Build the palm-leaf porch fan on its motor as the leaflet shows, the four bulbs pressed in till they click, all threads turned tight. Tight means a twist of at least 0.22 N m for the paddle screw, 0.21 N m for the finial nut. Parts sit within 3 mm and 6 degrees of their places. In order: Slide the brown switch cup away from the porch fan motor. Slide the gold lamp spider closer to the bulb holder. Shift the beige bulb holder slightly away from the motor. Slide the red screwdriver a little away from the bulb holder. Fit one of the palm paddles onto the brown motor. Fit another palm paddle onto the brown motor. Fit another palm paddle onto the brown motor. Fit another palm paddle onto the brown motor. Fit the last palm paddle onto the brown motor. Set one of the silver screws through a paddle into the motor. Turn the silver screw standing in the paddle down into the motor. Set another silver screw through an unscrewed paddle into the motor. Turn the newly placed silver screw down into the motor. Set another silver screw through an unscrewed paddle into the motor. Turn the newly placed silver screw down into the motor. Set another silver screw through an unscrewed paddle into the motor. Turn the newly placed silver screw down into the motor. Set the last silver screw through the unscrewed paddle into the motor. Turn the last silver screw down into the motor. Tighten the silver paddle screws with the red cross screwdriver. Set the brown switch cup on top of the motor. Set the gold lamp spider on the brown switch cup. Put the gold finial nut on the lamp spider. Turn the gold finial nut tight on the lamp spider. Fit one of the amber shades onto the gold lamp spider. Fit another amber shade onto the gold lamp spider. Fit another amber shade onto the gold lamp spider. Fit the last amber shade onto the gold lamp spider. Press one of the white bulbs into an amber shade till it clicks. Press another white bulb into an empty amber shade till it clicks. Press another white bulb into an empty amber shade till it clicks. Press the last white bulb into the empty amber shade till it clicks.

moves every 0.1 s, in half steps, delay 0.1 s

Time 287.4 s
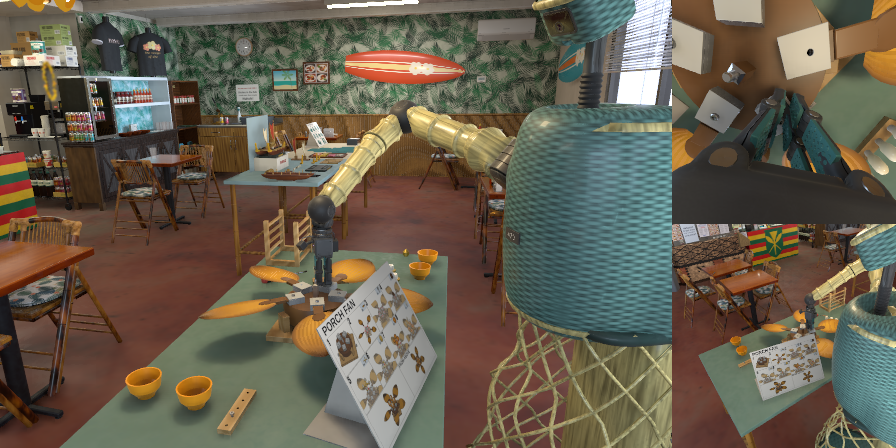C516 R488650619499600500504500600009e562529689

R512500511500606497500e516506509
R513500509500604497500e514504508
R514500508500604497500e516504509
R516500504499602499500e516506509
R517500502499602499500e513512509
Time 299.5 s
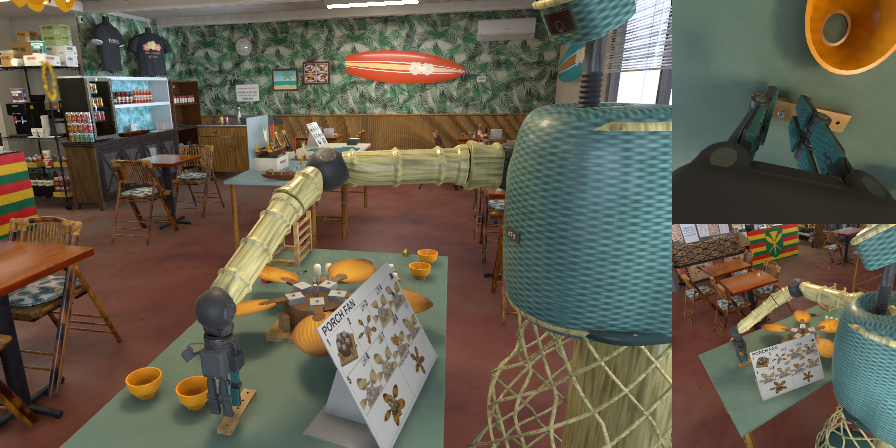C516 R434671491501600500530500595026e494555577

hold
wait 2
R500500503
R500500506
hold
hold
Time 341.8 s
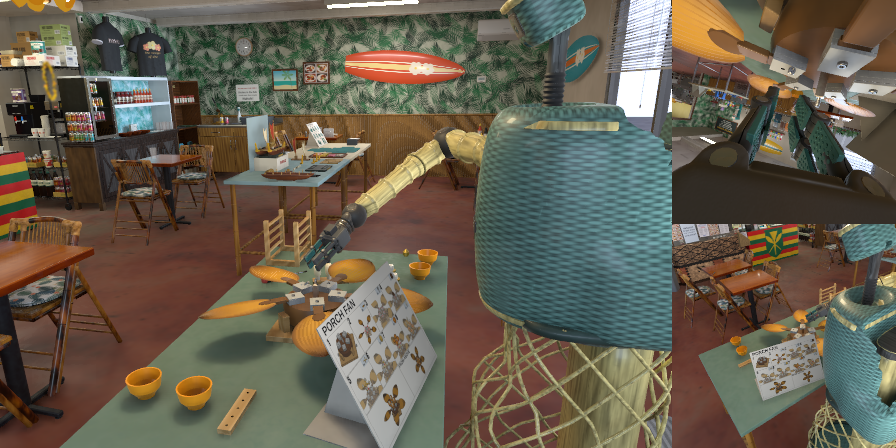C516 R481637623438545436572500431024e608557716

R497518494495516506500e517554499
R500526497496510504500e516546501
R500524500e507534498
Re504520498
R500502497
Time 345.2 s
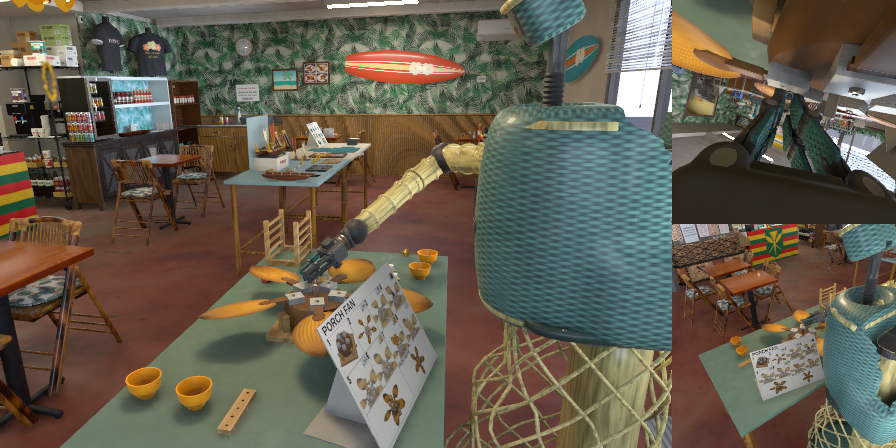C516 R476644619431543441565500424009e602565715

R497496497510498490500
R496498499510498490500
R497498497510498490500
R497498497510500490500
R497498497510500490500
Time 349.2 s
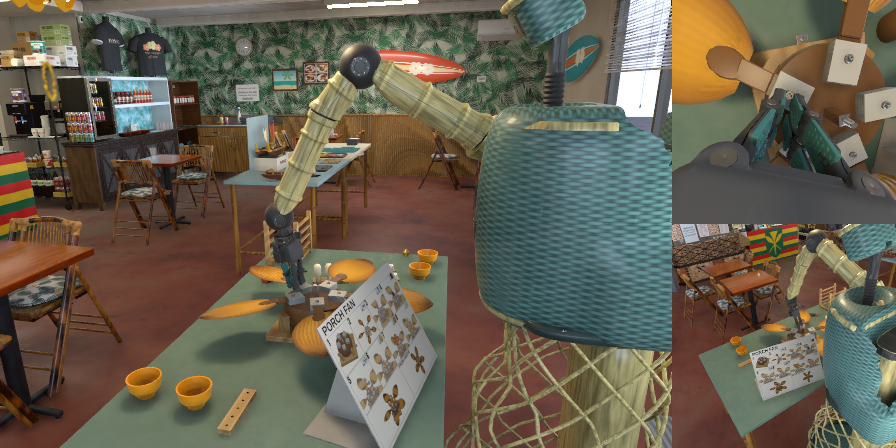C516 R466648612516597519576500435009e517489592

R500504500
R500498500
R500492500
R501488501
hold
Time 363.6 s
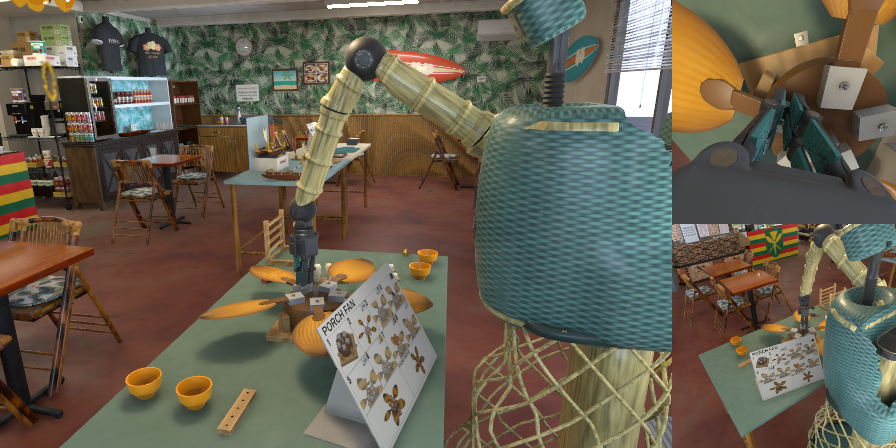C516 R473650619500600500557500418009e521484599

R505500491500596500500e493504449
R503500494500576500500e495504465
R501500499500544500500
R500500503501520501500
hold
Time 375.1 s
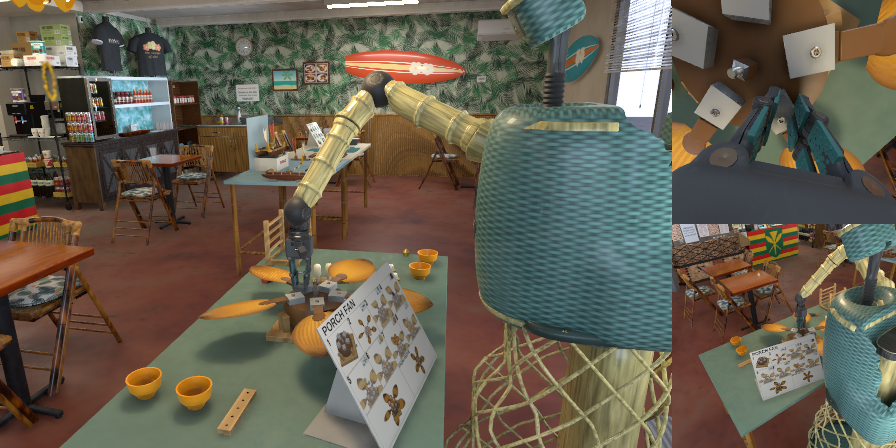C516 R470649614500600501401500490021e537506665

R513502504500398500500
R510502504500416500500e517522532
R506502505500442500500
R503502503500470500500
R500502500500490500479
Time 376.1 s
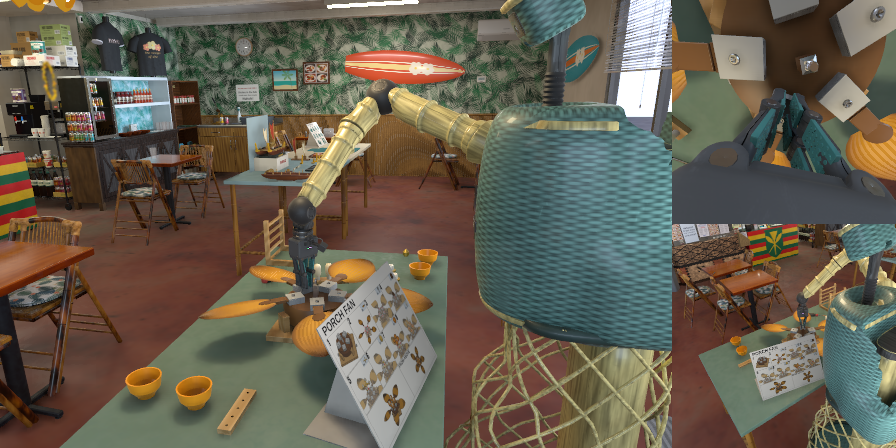C516 R473650615499600500428500431009e540511671

R497502497500550500500
R493502496500580500500e486484474
R490502496501602499500e483480468
R487502499500608497500
R487502502500610500500
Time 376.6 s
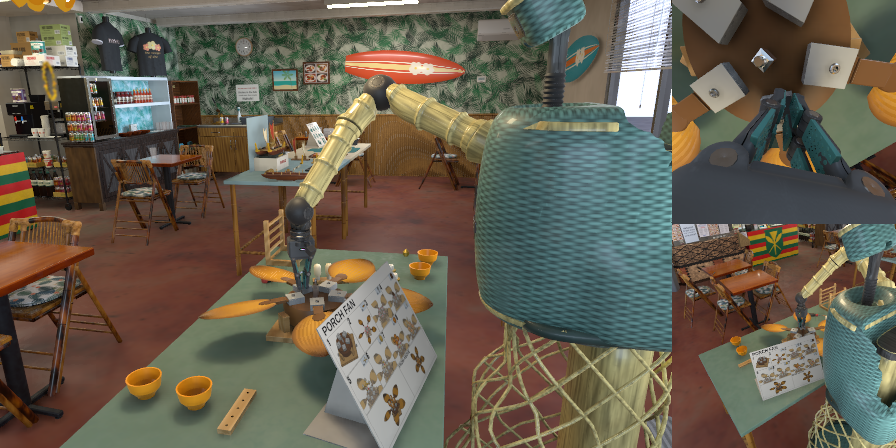C516 R470649614500600500400500498009e537506664

R487502505501612499500e480470454
R490502507501610499500e481472455
R490502510503610500500e481470453
R493502513501612499500
R496502513501612499500
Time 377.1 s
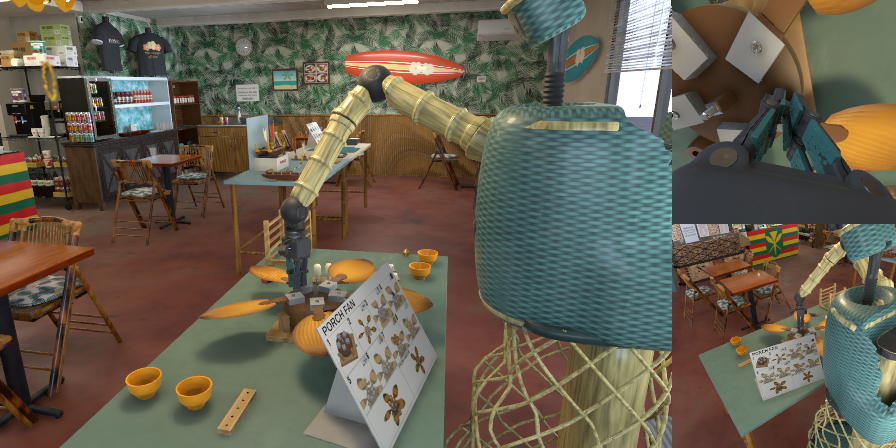C516 R467649616500600499447501585009e532499653

R499502516503610500500
R502502515503610500500e484470438
R505502515503610497500
R508502515503610497500
R509502514503610497500
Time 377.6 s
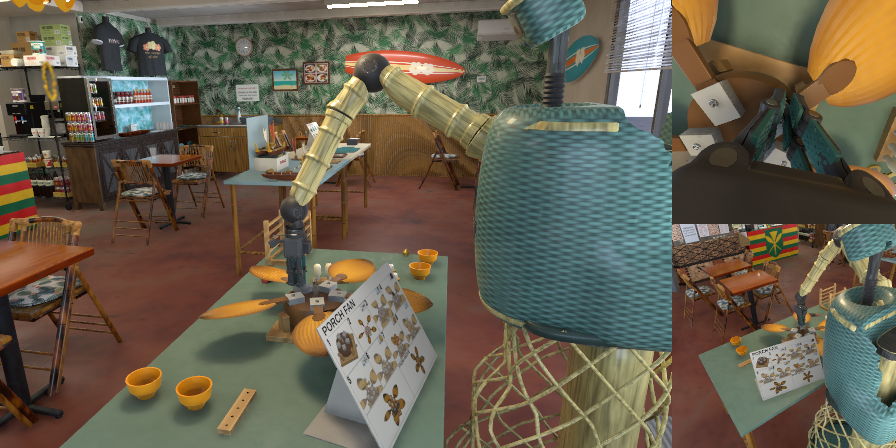C516 R467650619500600499545501589009e528491638

R513502512503610497500
R515502511503610497500e485480434
R514502508503610497500e486482435
R516502507501610499500e486486435
R517502502501610499500e486488433
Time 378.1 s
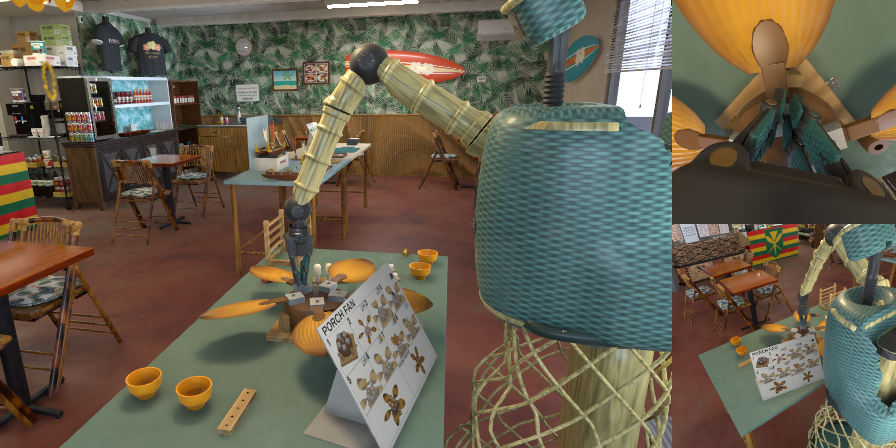C516 R470650621499600499600501508009e525485621

R516502501501610499500e486490433
R515502498501612499500e488494431
R514502497501612499500e488496428
R511502494500610497500e488500431
R510502493500610497500e488502431
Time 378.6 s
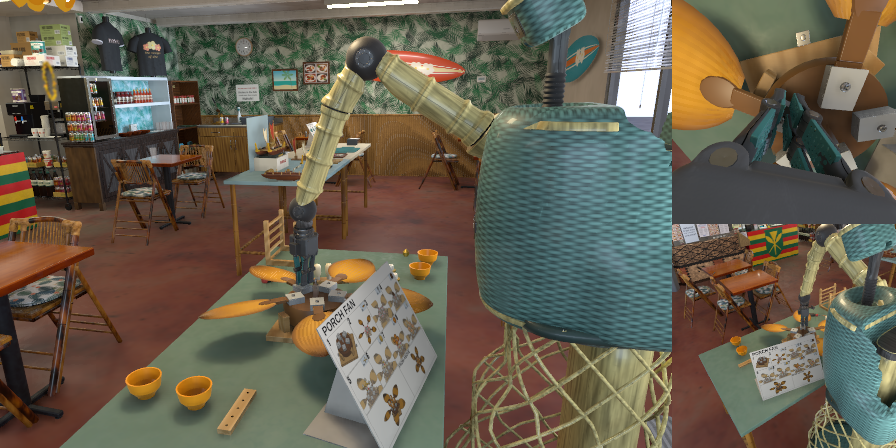C516 R473650619499600499559500419009e522484604

R508502491501612499500e489504427
R505502491501612499500
R503502491503612500500
R500502492503606500500
R498502496500588500500
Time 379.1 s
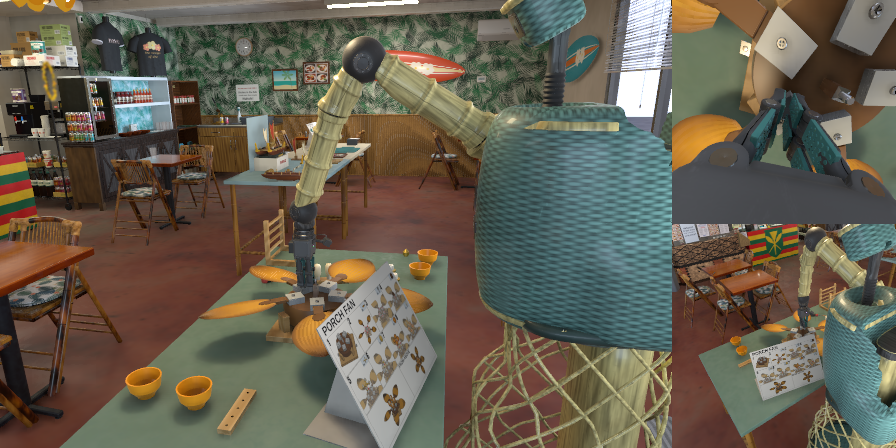C516 R473650616500600500464500407009e519486583

R499502499501564501500
R500502503503534500500
hold
hold
R503500506501504501513
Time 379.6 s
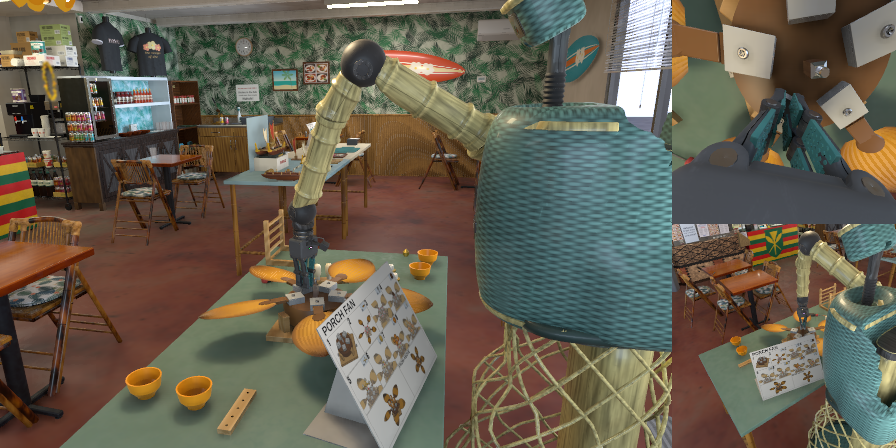C516 R473650615500600500439499421009e518488576

hold
hold
R500502503501502499500
R499502501501496499500
R500502503500476500500
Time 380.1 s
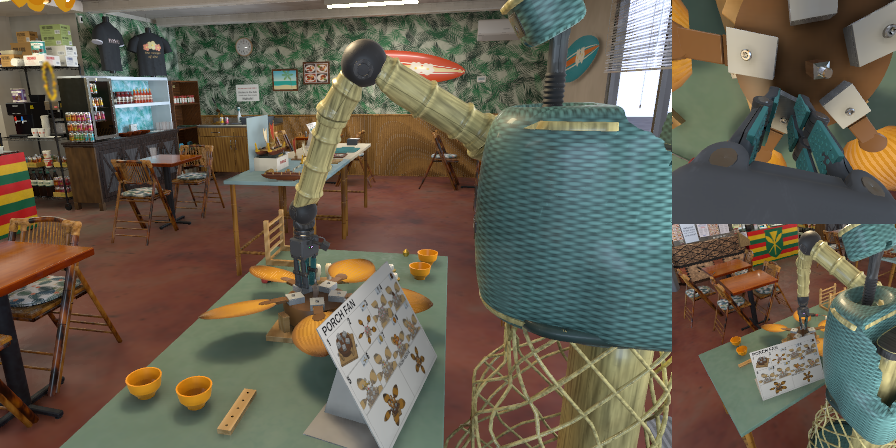C516 R473649615500600500440500420022e519488577

R503502506500450500500e503490544
R505502513500422500500
R503502514500402500500
R500502514500392500500
R499502513500390500500e510492577
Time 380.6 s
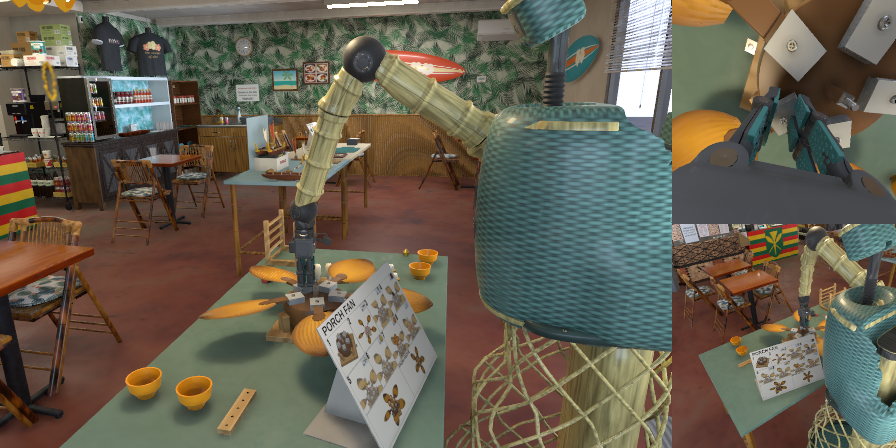C516 R474649618500600500511500401022e520484592

R496502513500392500500e511496579
R495502512500392500500
R489502509500392500500
R486502506500392500500
R486502503500392500500
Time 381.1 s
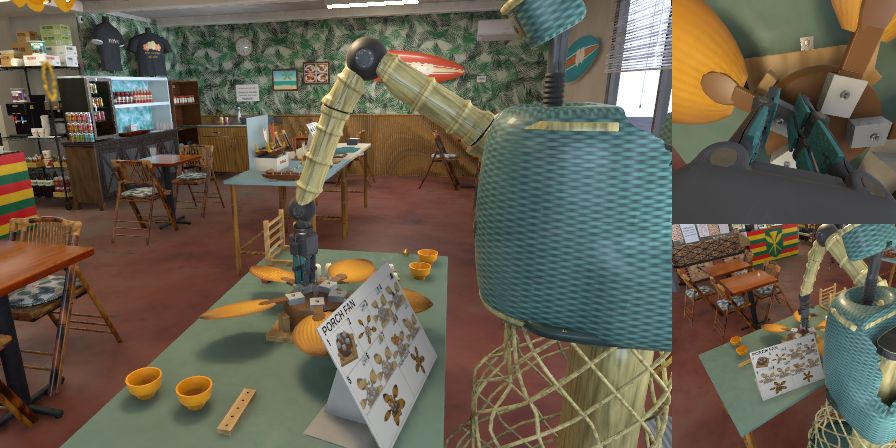C516 R472649621500600500591500458022e523484611

R487502502500392500500e509512569
R486502498499390499500e511514570
R486502495499390499500e511518565
R488502492500392500500e511518562
R490502490500392500500e511520562
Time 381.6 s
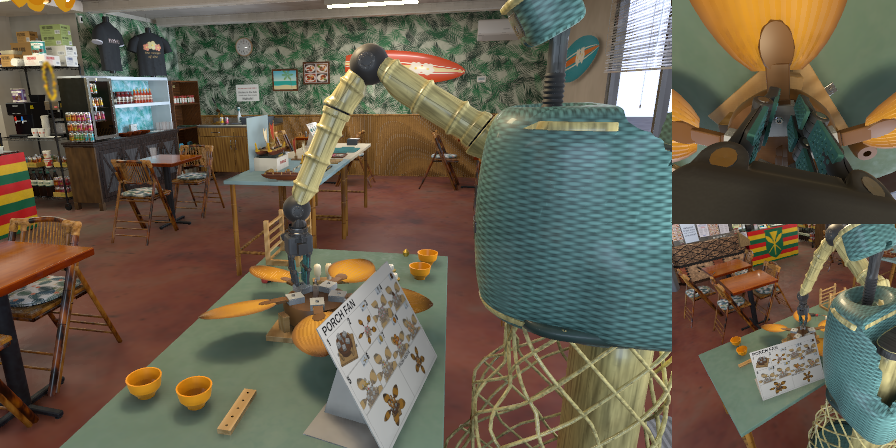C516 R468649621500600500583500556022e526487629

R491502489499392501500
R494502486500390500500
R495502485500390500500
R498502485499392499500e515532563
R502502486499392499500e516534565
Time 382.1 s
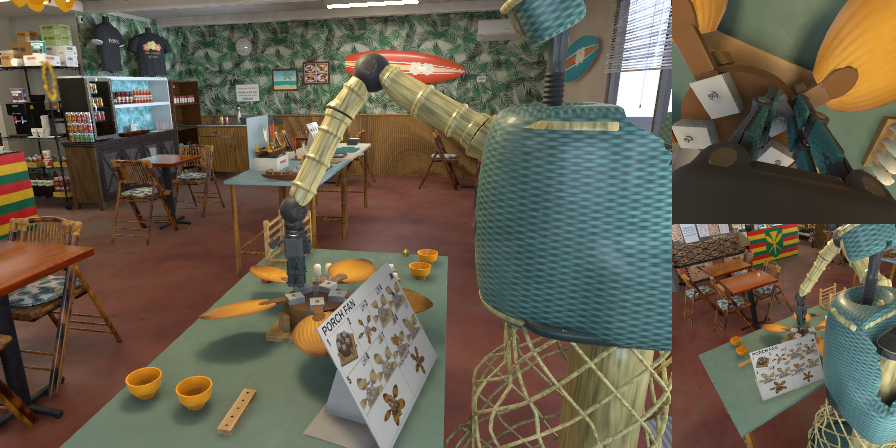C516 R466649617501600500494500600022e530494645

R505502488499394501500e516532556
R507502487499392501500e516532553
R508502486500390500500e516536553
R511502488500392500500
R514502494499392501500
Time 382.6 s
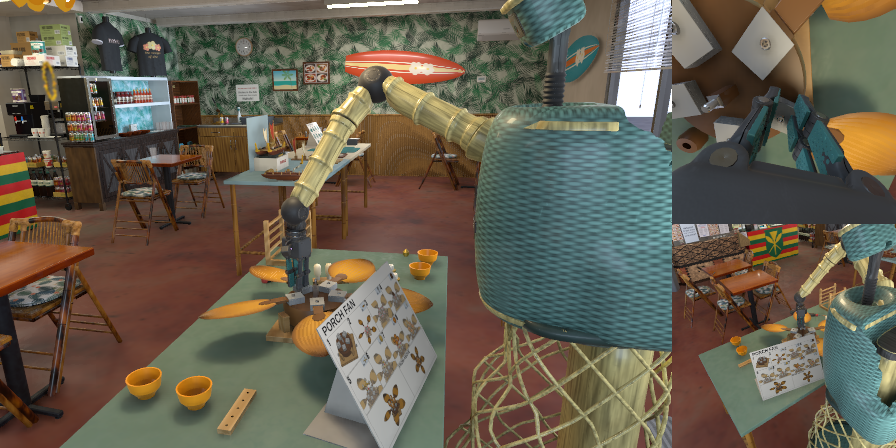C516 R468649614500600501411500546022e534502659

R515502498497392500500e519530545
R514502500500392500500e519532545
R513502501500392500500e520530540
R513502504500396500500e520528538
R512502505500416500500
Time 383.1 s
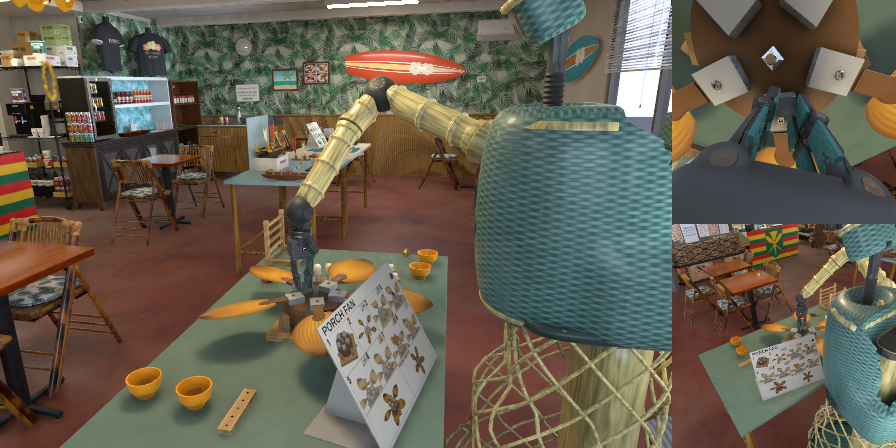C516 R472649615500600501414500449022e539510670

R507502504500442500500
R501502501500470500500
R500502500500490500478
hold
hold
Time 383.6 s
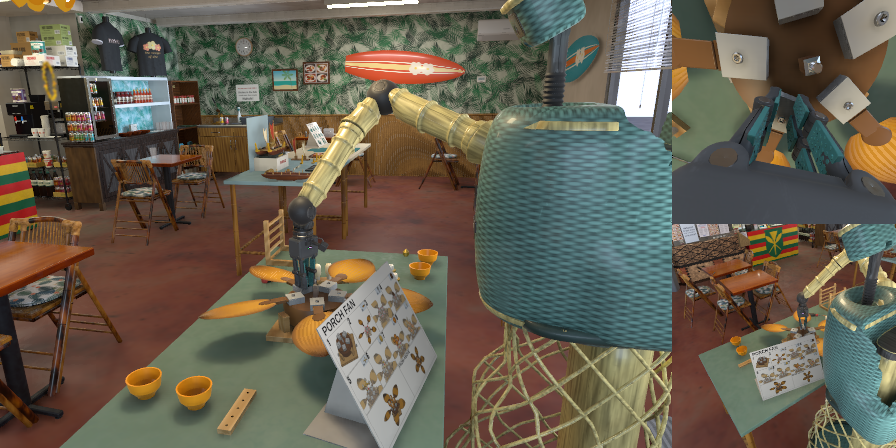C516 R473650615500600500432500427010e541511672

hold
R500500500500508500500
R499500499500528500500
R496500496500550500500e492492488
R493500496500580500500
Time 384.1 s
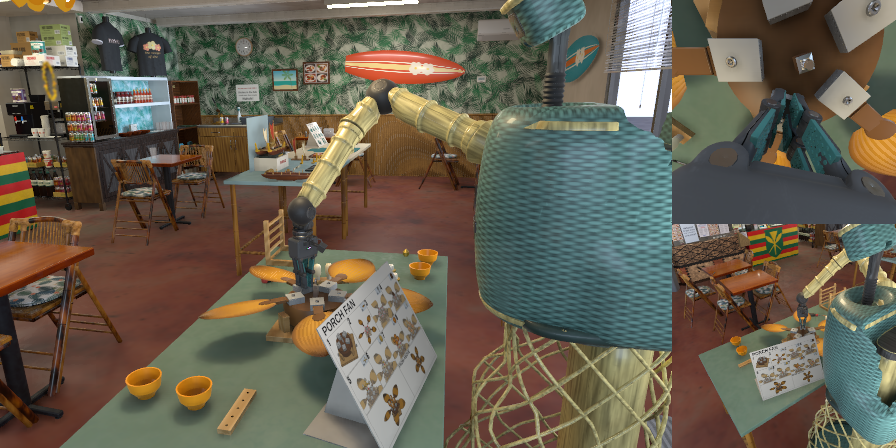C516 R472650615500600500419500441009e540510670

R490500496500600500500e483478468
R489502498501608499500e480476462
R489502500501610499500e480474460
R489502503501612499500e480472457
R489502506501610499500
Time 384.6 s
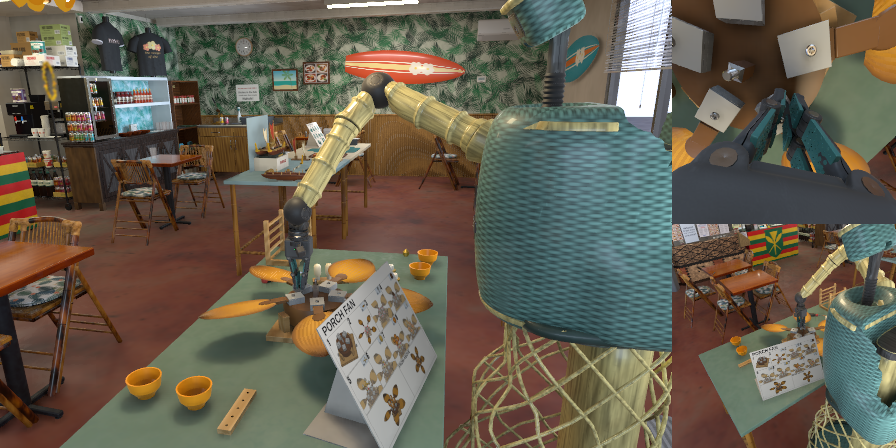C516 R469650614500600500406500535009e535504661

R490502510501610499500
R493502513501610499500e483468451
R496502513501610499500e483472451
R498502514501608499500e484470447
R502502515501610499500e484468441
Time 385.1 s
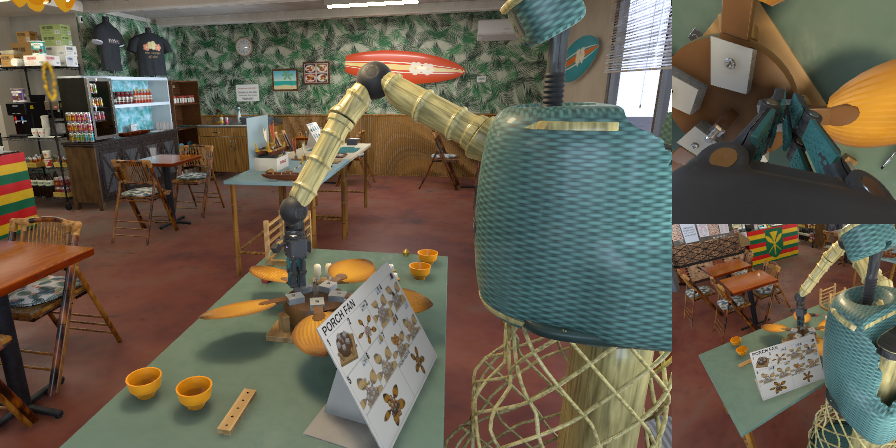C516 R466650617500600499482501598009e531496648

R505502515501610499500e484470438
R508502515503608497500e482472437
R509502514503610497500e484474435
R512502511501610499500e485476434
R515502511501608499500e485478434
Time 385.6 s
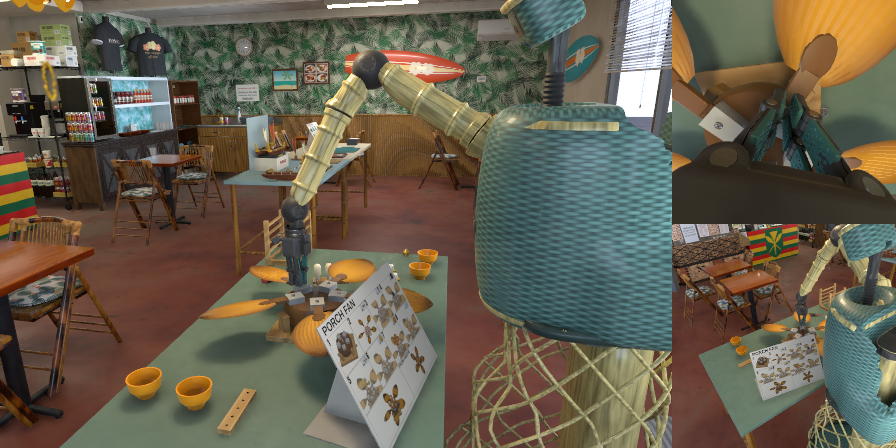C516 R467650620500600499575501566009e527489633

R514502508501608499500e485480434
R516502507501610499500e488484437
R516502504501610499500
R516502501501610499500
R515500498501610499500
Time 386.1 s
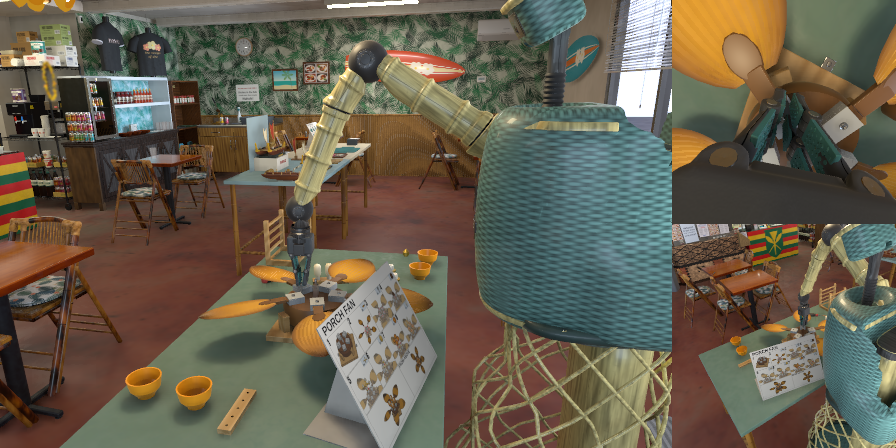C516 R471650621500600499596500470009e524484615

R514500497501608499500
R511500494500608500500e491498439
R510500493500610500500e489500441
R508500491500610500500e488504434
R505500491500610500500e489506427
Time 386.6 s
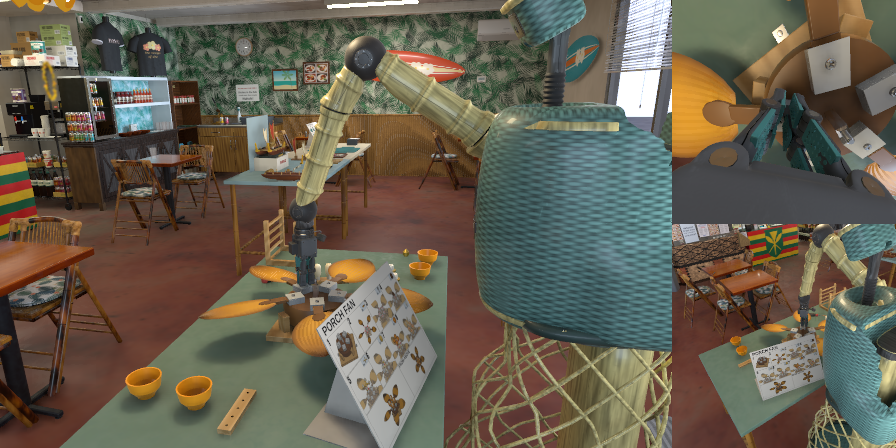C516 R474650618500600499525500403009e521484598

R503500491501610499500e489512421
R500500492503606500500e490514420
R498502496501586501500
R499502499501562501500
R500502503501534499500
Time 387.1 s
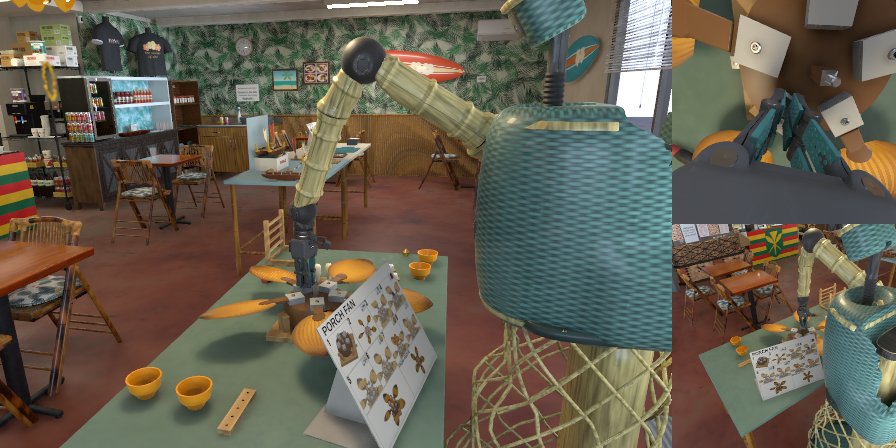C516 R473650615499600500445499416009e519486581

hold
hold
R500500503
R500500500503502500513
hold
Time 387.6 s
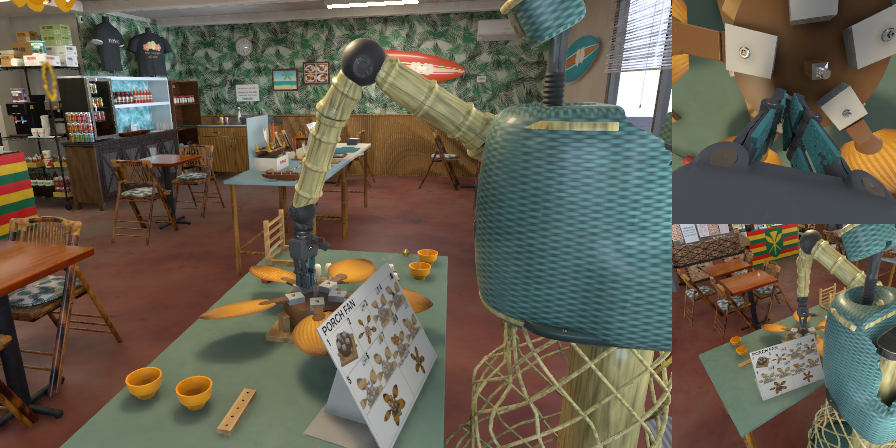C516 R473649615500600500441500419014e519487578

R500500497500500500500
hold
hold
hold
R497474503500498500500
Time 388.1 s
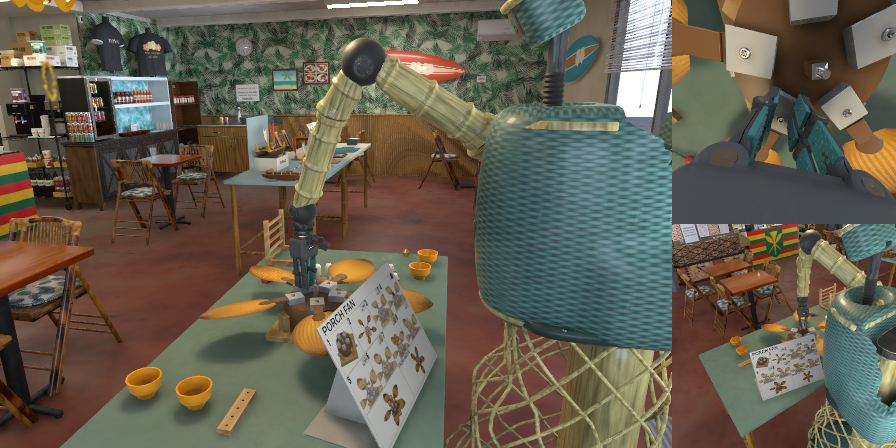C516 R473649615500600500441500420022e519487578

R492450514499492499500
R479440546498478496500
R463446578497464492540
R450464601495460490500
R443482614496462493500
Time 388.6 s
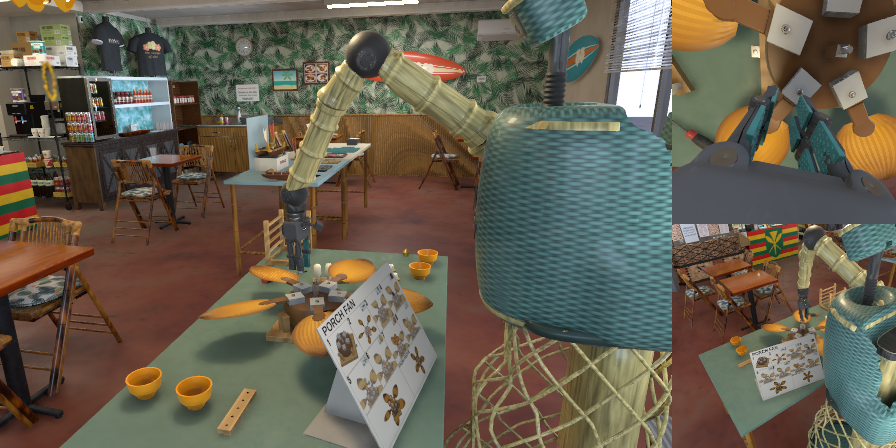C516 R466636630505600498461500408048e521484586

R443492617498464493500e479538593
R446496614498462493500e479546587
R445498615498460493500e479556584
R443504614500460492500e480564580
R443512614501460490500
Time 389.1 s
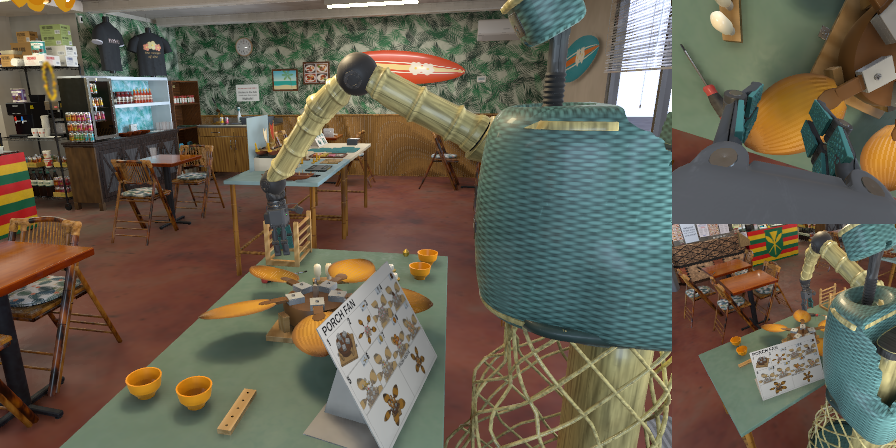C516 R450635662513599499497499400062e515497610

R444522612503456491500
R447542607503450491500
R452562598504446490500
R460586578505446491500
R469600556505450491500
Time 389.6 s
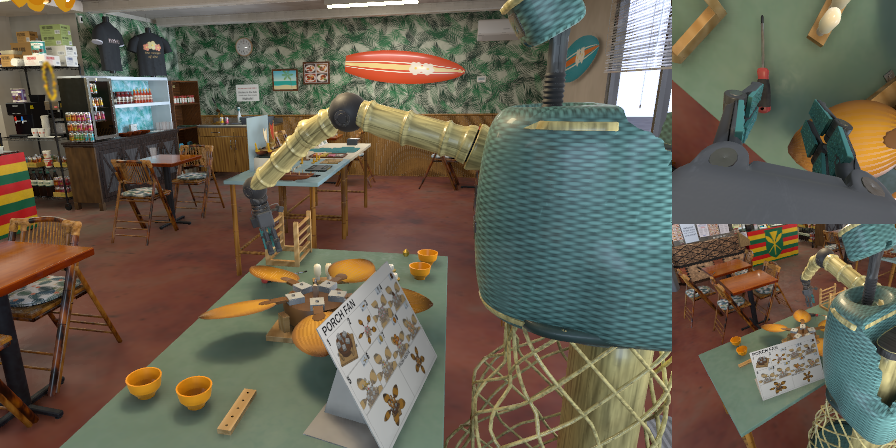C516 R437648690522597509542499409062e509527628

R483594530504464496500
R492578512503482500500
R500552500
R503532497501498501500
R500514497
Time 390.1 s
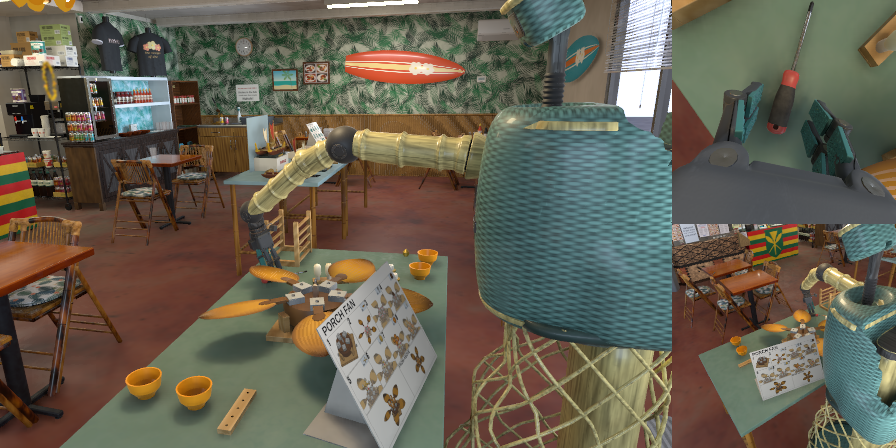C516 R435667695523596515557499418062e507546631

hold
R500498497
hold
R501500499
R510516504
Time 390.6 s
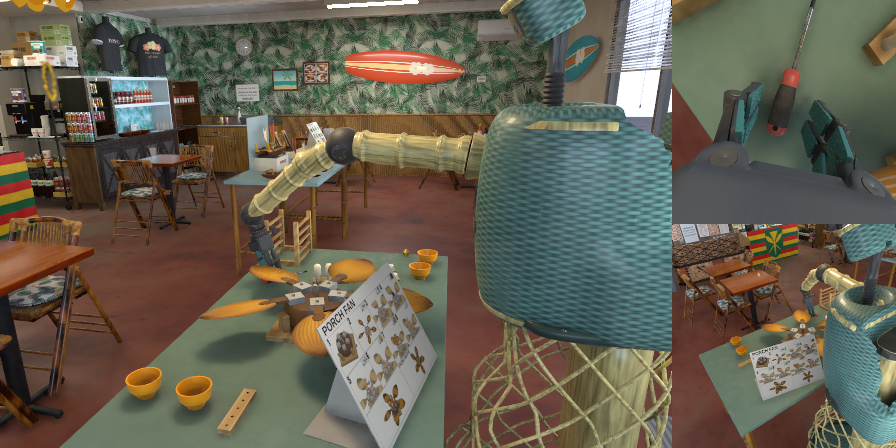C516 R435667695522596515557500418062e507546631

R517532508501502501500
R516540509
R510536507
R506522503
hold
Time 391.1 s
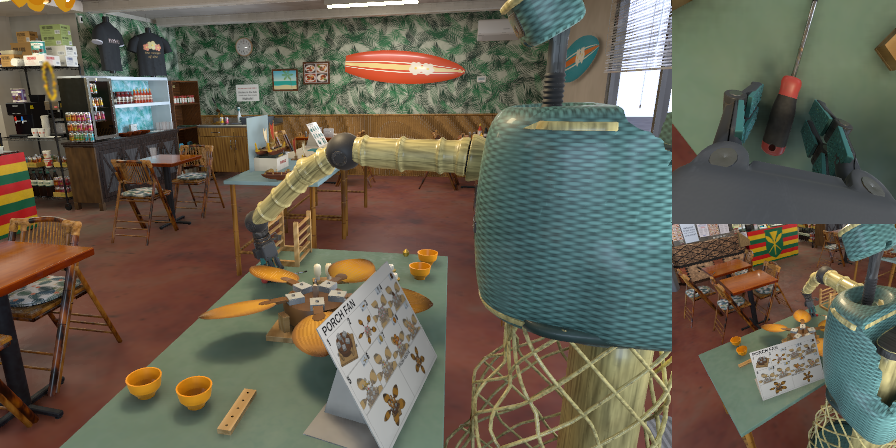C516 R438676697522596516556500417062e507551633

hold
R501498499500500500460
R501498499500500500460
R500498500500500500460
R500498500500500500460
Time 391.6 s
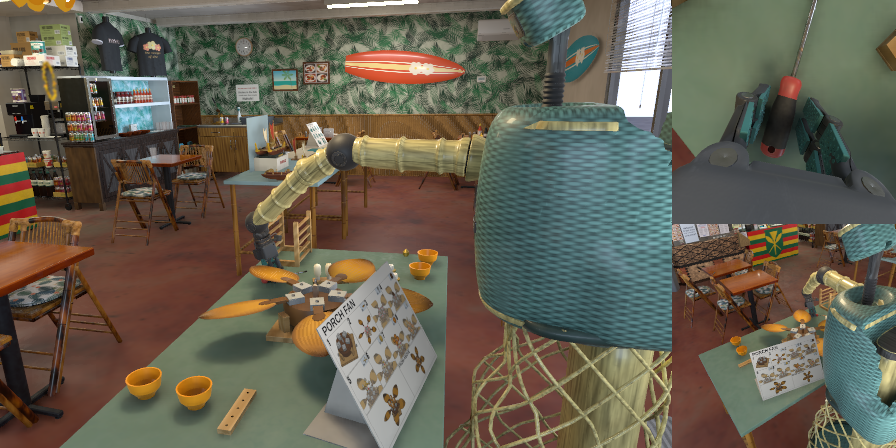C516 R438675696522596516556501417032e507551632

R501500499500500500490
R501500499500500500490
R500500497500500500490
hold
hold
R500500500
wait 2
R500480500
R500458500499496501500
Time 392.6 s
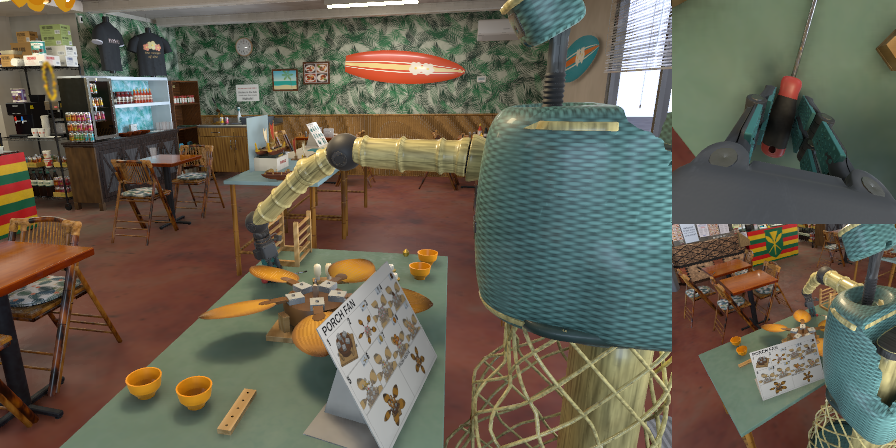C516 R438675696522596515556500417032e507549632

R500426497496486504500
R504408493493472507500
R507398487486448512500e538366530
R511400480478426515500
R515408475471416517500
